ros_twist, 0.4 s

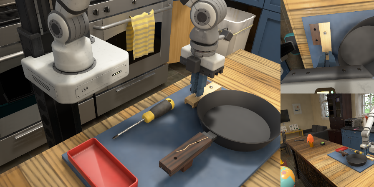R 558 79 56, 0 0 -100, 100 -9 0, 10. Camera 895 -503 508, -57 59 -58, 72 70 0

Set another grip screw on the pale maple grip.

twist: {linear: {x: 0.000, y: -0.001, z: -0.008}, angular: {x: 0.00, y: 0.00, z: 0.00}}
gripper: {position: 0.006}
